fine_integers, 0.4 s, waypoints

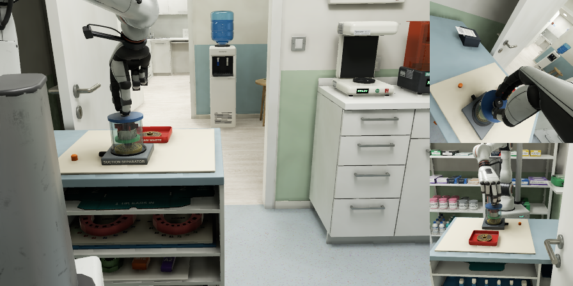R 534 -211 165, -1 3 -100, 100 9 0, 33, tips 23 39 176, 35 92 178, 9 93 178, -14 60 81, -31 58 74. Base. Camera -517 -143 397, 90 -29 -32, -31 -95 -1
53381,-21104,16524,-21031,-23025,-238,3268,2271,3884,17646,3450,9224,17820,909,9341,17792,-1399,6015,8062,-3130,5849,7359,0,0,0

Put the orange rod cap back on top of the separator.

53446,-21138,16904,-21437,-22660,-106,4004,2118,3575,17644,3408,9670,17824,906,9639,17795,-1396,5728,8857,-3038,5592,8213,10,-13,-2
